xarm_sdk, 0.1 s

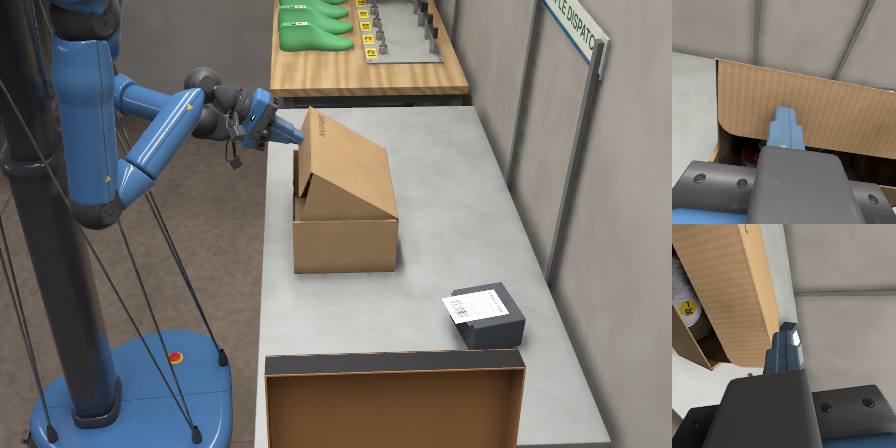R 441 -77 312, 84 -7 -54, 54 -5 84, 0. L 453 72 225, 98 -8 -20, -9 -100 0, 0. Base. Camera 324 -1532 1137, 11 80 -59, 99 -13 1
right.set_servo_cartesian([441.4, -76.6, 311.8, 122.6, 0.0, 85.0])
right.set_gripper_position(0)
left.set_servo_cartesian([452.6, 71.6, 225.3, -178.8, -78.2, -6.1])
left.set_gripper_position(0)
base.move(0.0, 0.0, 0.0)

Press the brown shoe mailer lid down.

right.set_servo_cartesian([441.5, -76.5, 311.6, 122.5, 0.0, 84.9])
right.set_gripper_position(4)
left.set_servo_cartesian([454.0, 71.0, 225.0, -178.9, -78.1, -6.0])
left.set_gripper_position(2)
base.move(-0.1, -0.1, 0.0)
